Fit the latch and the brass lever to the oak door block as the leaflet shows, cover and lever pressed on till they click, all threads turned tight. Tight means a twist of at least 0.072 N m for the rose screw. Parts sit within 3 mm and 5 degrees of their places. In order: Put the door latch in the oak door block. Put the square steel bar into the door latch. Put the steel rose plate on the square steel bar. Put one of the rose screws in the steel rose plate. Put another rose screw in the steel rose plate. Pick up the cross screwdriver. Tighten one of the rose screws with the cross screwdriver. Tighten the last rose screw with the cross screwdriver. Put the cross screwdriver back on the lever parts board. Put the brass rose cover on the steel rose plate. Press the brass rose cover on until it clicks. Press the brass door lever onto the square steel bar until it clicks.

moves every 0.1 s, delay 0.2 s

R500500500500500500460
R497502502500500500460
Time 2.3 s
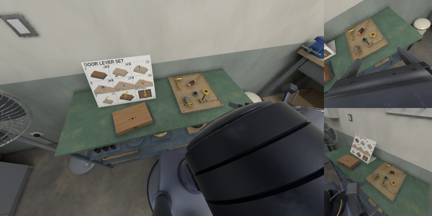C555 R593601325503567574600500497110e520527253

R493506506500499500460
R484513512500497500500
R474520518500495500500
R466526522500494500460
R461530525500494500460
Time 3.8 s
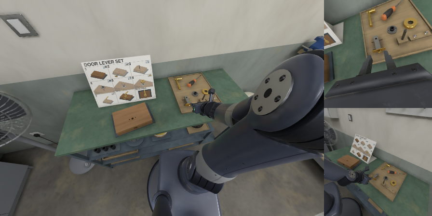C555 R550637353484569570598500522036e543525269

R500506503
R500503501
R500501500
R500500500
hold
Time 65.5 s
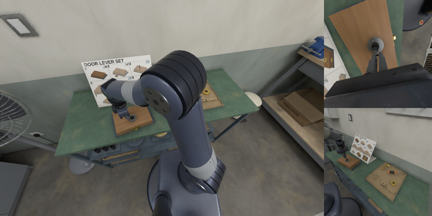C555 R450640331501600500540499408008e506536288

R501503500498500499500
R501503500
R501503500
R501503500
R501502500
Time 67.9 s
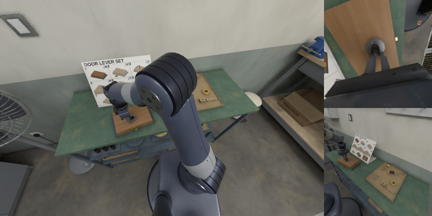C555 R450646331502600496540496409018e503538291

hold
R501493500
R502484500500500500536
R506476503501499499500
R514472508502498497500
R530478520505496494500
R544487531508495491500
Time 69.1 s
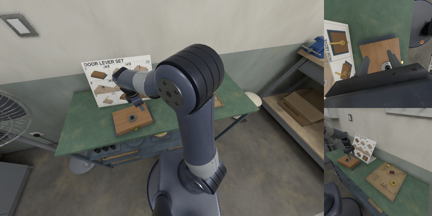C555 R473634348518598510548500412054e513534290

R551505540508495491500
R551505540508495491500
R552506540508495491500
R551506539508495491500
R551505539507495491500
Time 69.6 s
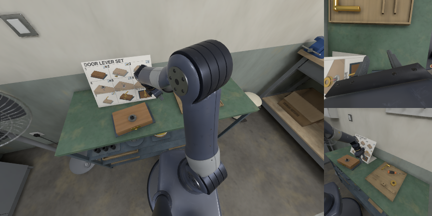C555 R500636370532591525556503417054e518534297

R550505538507494491500
R550505539508494491500
R550505539507494491500
R549504539507494492500
R548506538507494492500
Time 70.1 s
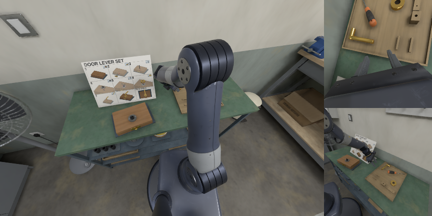C555 R527639391543581540565503424054e524538307

R546508536506494492500
R538512530504495493500
R528514523503497495500
R517515514
R508513508
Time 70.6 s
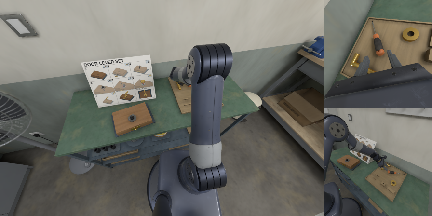C555 R551643411549570552573500431054e532545319

R504508503
R502504501
hold
hold
hold
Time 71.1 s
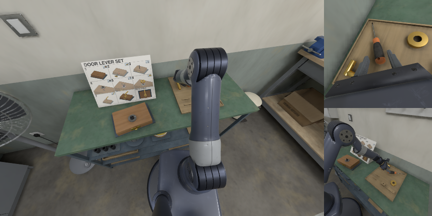C555 R556649416550568554573500432054e534550324

hold
hold
hold
R500499498
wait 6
R503505502
R506510505
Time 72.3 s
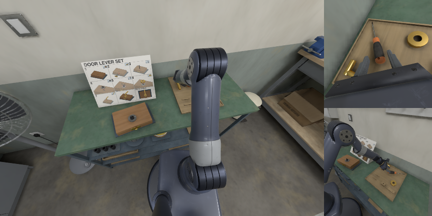C555 R556649416550568554574500432054e534550324

R508513506
R508513505
R506511504
R505508504
R503505502
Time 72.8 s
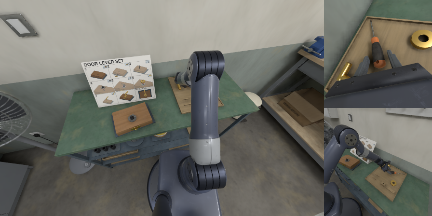C555 R559655418550568554573500432054e535554328

R502502501
R501500500
hold
R500500499500500500496
hold
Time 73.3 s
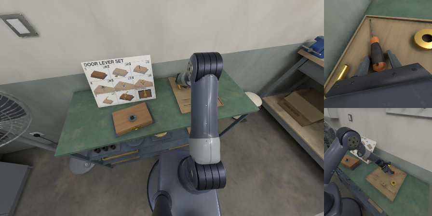C555 R560657420550568554573500432054e536556330

R500500499500500500496
R501500499501500500496
R501500499501500500496
R500500499500500501496
R500500500500500501496
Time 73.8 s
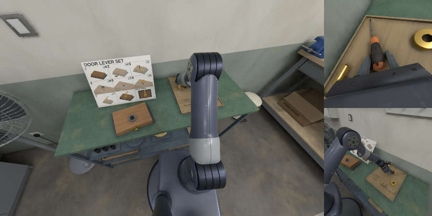C555 R560657420550567554573500432044e536556330

R501500500500500500496
R501500499500500500496
R500500499500500500496
R500500499500500500496
hold
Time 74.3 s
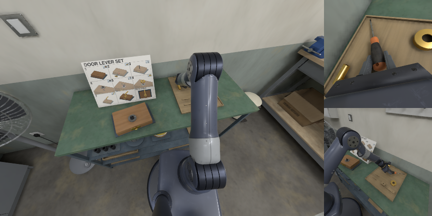C555 R560657420550568554573500432034e536556330

R501500499500500501496
hold
hold
hold
R500492499500500500500
R500483499
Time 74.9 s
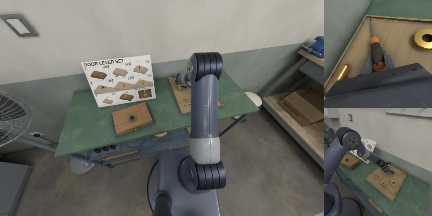C555 R560657420550568554574500432033e536556330

R500472497499503502500
R500465494498506504500
R497464490495510508500
R492468486491512512500
R485472484488512517500
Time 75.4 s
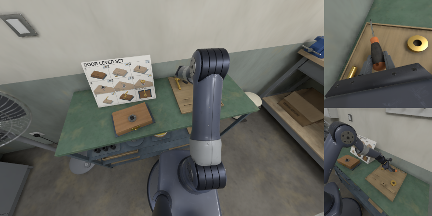C555 R560645418550571549569501428033e536551325

R480476482487512520500
R477478481487511521500
R476478481487510521500
R478476479486510522500
R480475477485510523500
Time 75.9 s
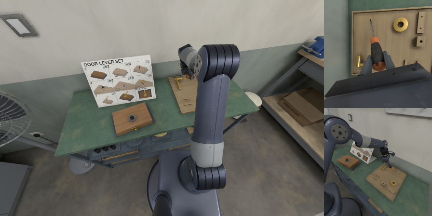C555 R550631409530593521550503414033e537545319

R481474475486509523500
R481474473487509522500
R480475469489510523500
R478478467491511524500
R475483464495512524500
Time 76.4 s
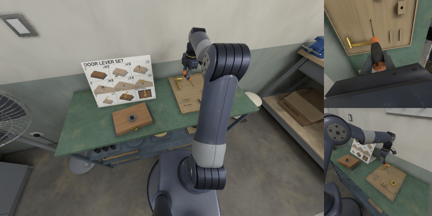C555 R538618396489599494533498406033e542544317

R473487463498514523500
R471491461499516523500
R470494462500518522500
R471496462501519520500
R471498462501519519500
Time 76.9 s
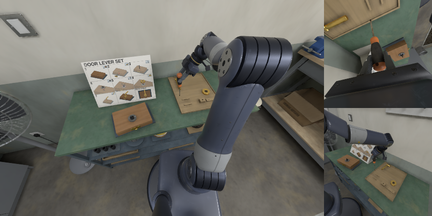C555 R523610377446584498508503400033e545534301

R474502463501520519500
R479506465501520517500
R485513471500516513500
R491520479500512509500
R496521490500507505500
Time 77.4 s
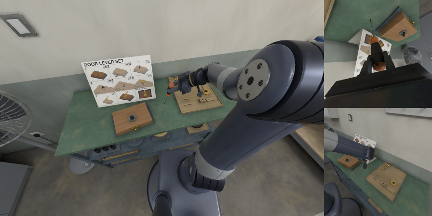C555 R509611358425561524471503404033e543526278

R499517496
R500510499
R501504500
hold
hold
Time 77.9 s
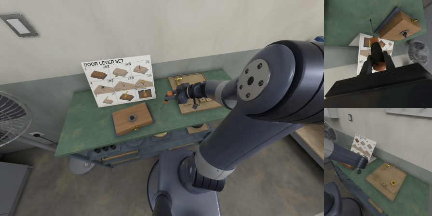C555 R507620354424557531463500407033e543526278

hold
hold
hold
R500500500
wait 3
R501503500
R501506499
R502505499
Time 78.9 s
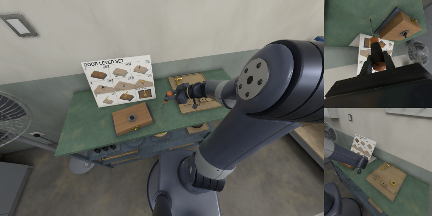C555 R507620354424557531463500407033e543526279

R504502498
R507502497
R510503496
R513505495499500499500
R515507494
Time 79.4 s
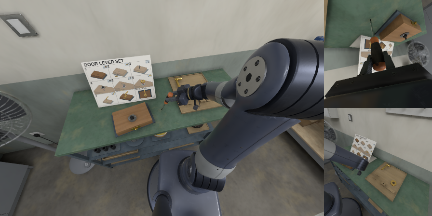C555 R509622354423556531463500407033e544526280

R516509494
R517510493500500499500
R517511493
R517513493500500499506
R516514494
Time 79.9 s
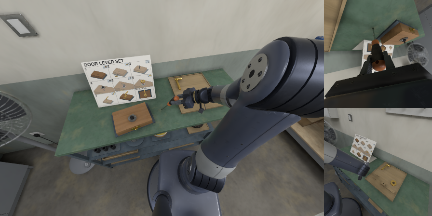C555 R517626351424557530463500407033e547527282

R515514494
R513514495
R511513495
R509512496499500498500
R507510497
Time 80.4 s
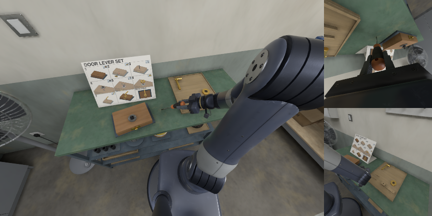C555 R525634347424557530463500407032e552529288

R504506498
R503504499
hold
hold
hold
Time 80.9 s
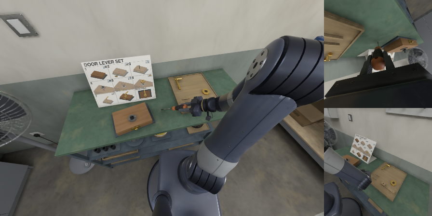C555 R528638346425558530463500407032e555530291

R500500499500500500490
R501499499
R503494499
R504485498500499499500
R499473495502495495500
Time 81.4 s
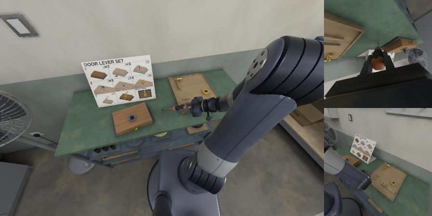C555 R529638346425559530463500407031e555531291

R489463492504491491500
R475461492506486487500
R464463493507483485500
R458465494507481485500
R456466493507480486500
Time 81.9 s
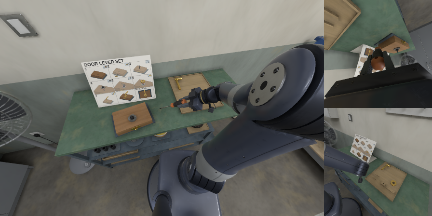C555 R522622343431569522480511403031e545525273

R454469494506479486500
R452472495505478487500
R451476494504478487500
R451478493503478487500
R452481493503479487500
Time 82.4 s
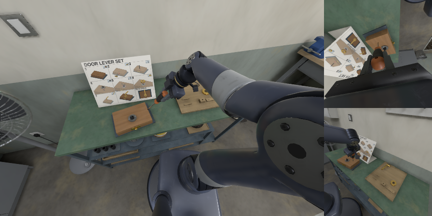C555 R497605340448585507524522405031e540524258

R453483493504478486500
R455485492504478486500
R458487492504478487500
R461489493504479487500
R463491493505479487500
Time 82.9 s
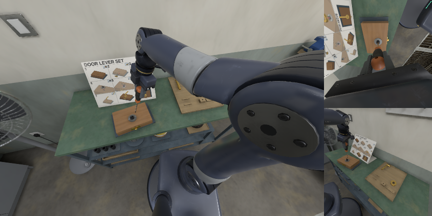C555 R471595336473596497565516425031e536525268

R465495492505480488500
R469501492504482489500
R479512495503487492500
R490522498501493496500
R498521499
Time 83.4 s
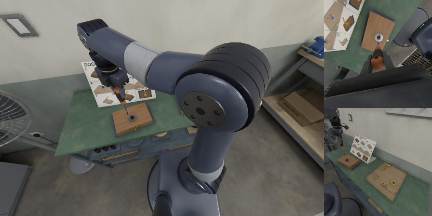C555 R452594332498600499590502456031e520528278

R500515499
R501508500501500500500
R501504500
R501500500500500500500
R501499500
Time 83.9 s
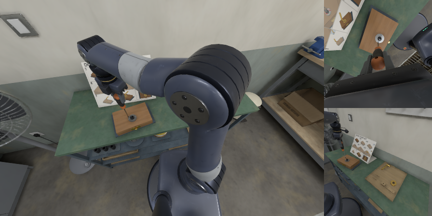C555 R451602332500600501591500459031e516530280

hold
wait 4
R501500499
R501503499
R500504499
R500504500
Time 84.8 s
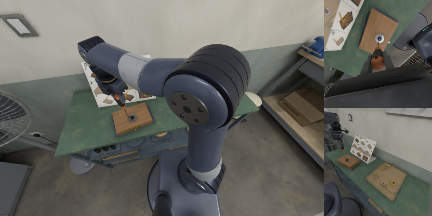C555 R451603332500600500591500459031e516530280

R501504500
R501504499
R501503499
R501503500
R501503500
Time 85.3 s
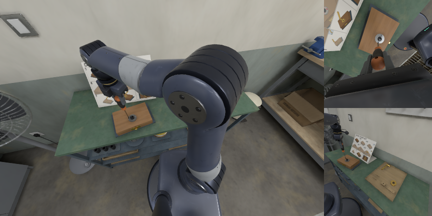C555 R450605332500600500591500459031e516530281

R501499500
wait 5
R501501500
R501503500500504501500
R501503500500524501500
R501504500500546500500
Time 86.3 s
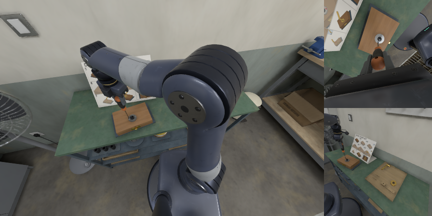C555 R451606332500600500591500458031e516530281

R501504499500555500500
R501503499500557501500
R501503499500558501500
R501503499499558501500
R501503499499557501500
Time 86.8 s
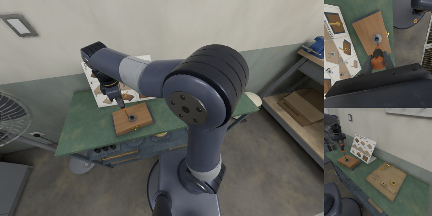C555 R451606331500600501525500403031e516530281

R501503499499558501500
R500503499499558500500
R500503499499558500500
R500503499500558501500
R500503499500557501500
